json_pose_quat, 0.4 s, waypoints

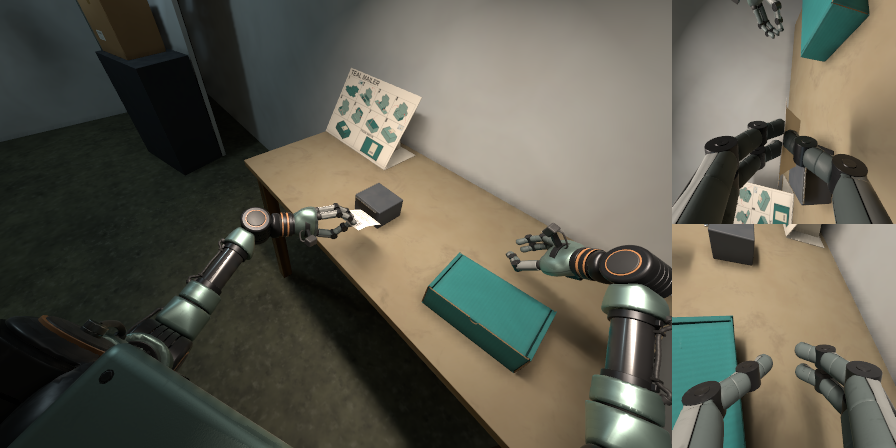R 710 -174 151, 58 48 -66, 79 -52 32, 21, tips 0 -20 145, 12 18 147, -12 18 147. L 612 232 162, 63 -76 -18, -20 6 -98, 0, tips 0 6 145, 12 -6 146, -12 -7 146. Base. Camera 128 37 685, 63 30 -71, 43 -90 0
{"right": {"position": [0.710, -0.174, 0.151], "rotation": [0.050, -0.769, -0.489, -0.409], "gripper": 0.021, "thumb": [0.000, -0.020, 0.145], "index": [0.012, 0.018, 0.147], "middle": [-0.012, 0.018, 0.147]}, "left": {"position": [0.612, 0.232, 0.162], "rotation": [0.185, -0.301, 0.706, -0.615], "gripper": 0.000, "thumb": [0.000, 0.006, 0.145], "index": [0.012, -0.006, 0.146], "middle": [-0.012, -0.007, 0.146]}, "base": [0.000, 0.000, 0.000]}

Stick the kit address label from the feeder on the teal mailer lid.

{"right": {"position": [0.709, -0.175, 0.151], "thumb": [0.000, -0.020, 0.146], "index": [0.012, 0.019, 0.147], "middle": [-0.012, 0.019, 0.147]}, "left": {"position": [0.611, 0.231, 0.163], "thumb": [0.000, -0.004, 0.140], "index": [0.012, 0.004, 0.142], "middle": [-0.012, 0.002, 0.143]}, "base": [-0.064, -0.103, 0.099]}
